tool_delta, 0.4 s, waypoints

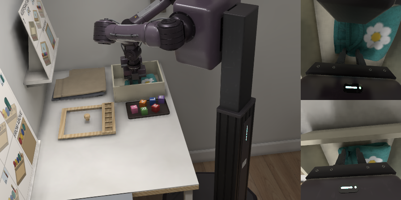R -148 1062 1969, 1 100 -9, 99 0 12, 32. L -128 1062 1862, -1 100 9, 99 0 13, 29. Base. Camera 1096, -3 52 85, 100 5 0

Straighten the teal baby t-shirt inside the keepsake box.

R501500503500500500496 L499500504500500500500 B500500500
